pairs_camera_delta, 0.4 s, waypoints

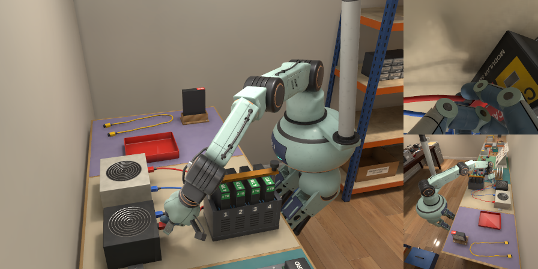R -92 258 984, -40 66 64, -92 -26 -30, 17, tips 0 29 103, 1 -5 141, -16 -4 148. Base. Camera 757, -2 -87 -49

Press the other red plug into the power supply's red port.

position x=-5 y=+0 z=-1 rotation rx=-0.1 ry=-0.1 rz=+0.1 grip=+9 index index_x=+14 index_y=+33 index_z=+10 middle middle_x=+18 middle_y=+3 middle_z=-6 | base forward=+0 left=+0 turn_left=+0.0
